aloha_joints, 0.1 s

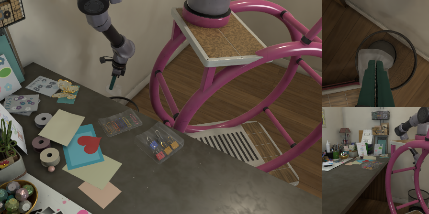R joints 6 102 -27 105 135 55 29, 549 -332 508, 24 -6 -97, -27 -96 -1, 2. Camera 723 881 1498, -26 -69 -67, -96 27 10
[0.106, 1.773, -0.468, 1.830, 2.352, 0.960, 0.505, 0.02]

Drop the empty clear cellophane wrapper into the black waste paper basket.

[0.172, 1.869, -0.455, 1.684, 2.393, 0.893, 0.572, 0.00]
